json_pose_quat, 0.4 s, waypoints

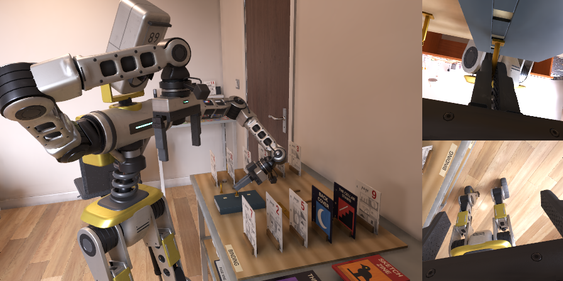R 375 -148 399, 0 0 -100, 0 -100 0, 110. L 252 335 78, -65 -52 -56, 63 -78 0, 5. Base. Camera 808 -672 604, -53 80 -27, 84 54 -5
{"right": {"position": [0.375, -0.148, 0.399], "rotation": [0.000, 1.000, 0.000, 0.000], "gripper": 0.110}, "left": {"position": [0.252, 0.335, 0.078], "rotation": [0.156, 0.833, 0.294, -0.442], "gripper": 0.005}, "base": [0.000, 0.000, 0.000]}

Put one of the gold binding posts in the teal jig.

{"left": {"position": [0.251, 0.337, 0.073], "gripper": 0.000}}
